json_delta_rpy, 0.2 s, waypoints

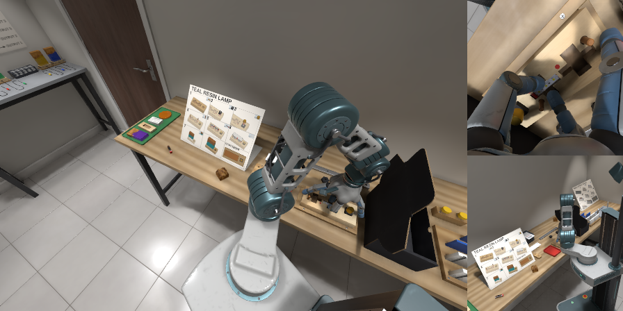R 37 -396 51, 2 -3 -100, 42 -91 3, 12, tips 0 -14 157, 103 0 153, 0 17 157, -102 0 153. Base. Camera 3 115 699, 53 -41 -74, -61 -79 0

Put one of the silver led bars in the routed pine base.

{"arm": {"position": {"x": 0.0, "y": 0.0, "z": 2.0}, "rotation": {"roll": 0.3, "pitch": 0.2, "yaw": -0.1}, "grip": 0.12, "thumb": {"thumb_x": 0.0, "thumb_y": -2.6, "thumb_z": 0.1}, "index": {"index_x": -1.2, "index_y": 0.0, "index_z": 0.0}, "middle": {"middle_x": 0.0, "middle_y": 3.9, "middle_z": 1.6}, "ring": {"ring_x": -0.1, "ring_y": 0.0, "ring_z": -0.1}}, "base": {"forward": 0.2, "left": 0.0, "turn_left": 0.0}}
